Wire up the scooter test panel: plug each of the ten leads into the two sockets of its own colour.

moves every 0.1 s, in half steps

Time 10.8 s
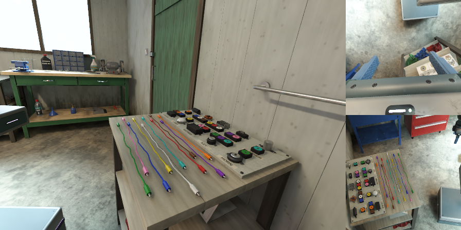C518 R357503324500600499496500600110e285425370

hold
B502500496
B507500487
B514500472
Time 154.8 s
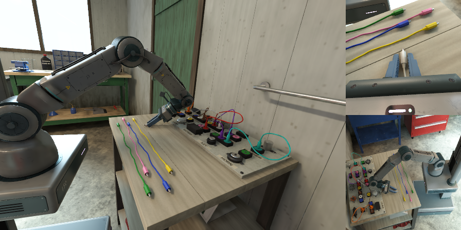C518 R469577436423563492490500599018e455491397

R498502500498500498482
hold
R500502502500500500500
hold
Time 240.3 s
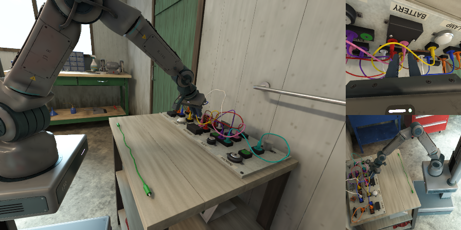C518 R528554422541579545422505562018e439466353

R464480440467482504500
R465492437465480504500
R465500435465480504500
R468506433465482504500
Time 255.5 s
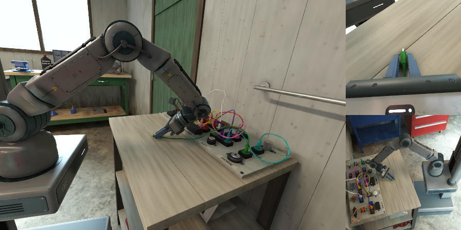C518 R482577406426566515520500598017e461486367

R500502500500500500482
hold
hold
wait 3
R504484501
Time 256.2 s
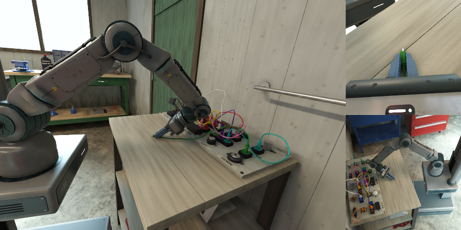C518 R482577406426566515520500598011e461486367

R506466499501498496500
R513450498504494489500
R517444497506490481500
R527444497507486473500
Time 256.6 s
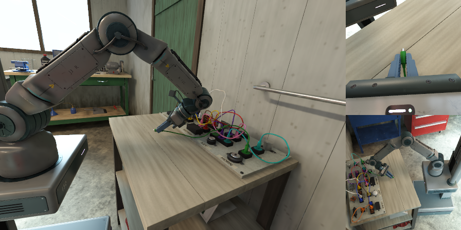C518 R484569405431571514516497599011e456481366

R533446496508484467500
R539452497511484465500
R545458498511484463500
R553466502511482463500
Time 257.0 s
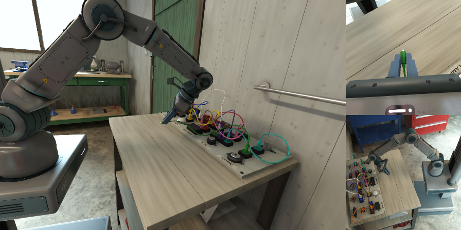C518 R492558405448585512503488599011e448473365

R557472502509482463500
R558478503509482463500
R560484503511484463500
R562486503511484463500
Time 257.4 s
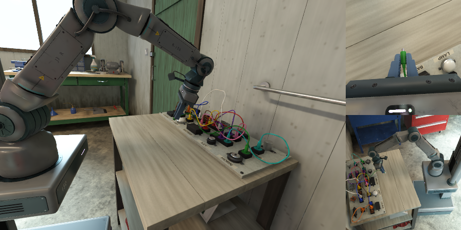C518 R504553405471595513486483597011e445470365

R562488503511484463500
R562488503511482463500
R562488503511482463500
R564488504509484463500
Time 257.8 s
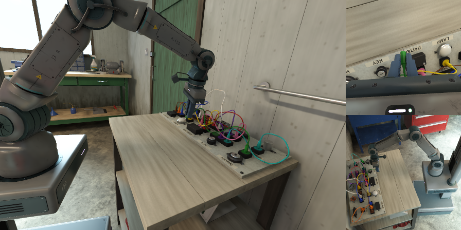C518 R516551406491598517471481594011e443468363

R562488503509484463500
R562488503511484463500
R563490502511484463500
R562490503511484463500
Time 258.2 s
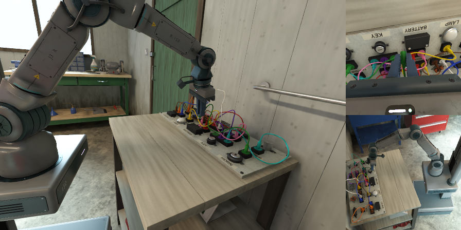C518 R531549406517595525454485587011e442468360

R562490505511482463500
R562496505511482463500
R560506505511484463500
R548526505511484465500
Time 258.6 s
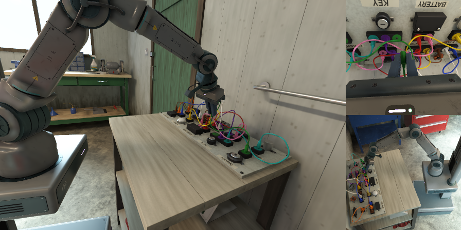C518 R542548407534588533441492581011e444469356

R533544506510484467500
R521558506507488475500
R513560506505494485500
R507552507
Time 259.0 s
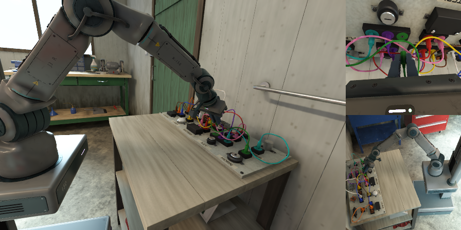C518 R549557408547577542433501574011e449474350

R503540505
R502522502
hold
hold
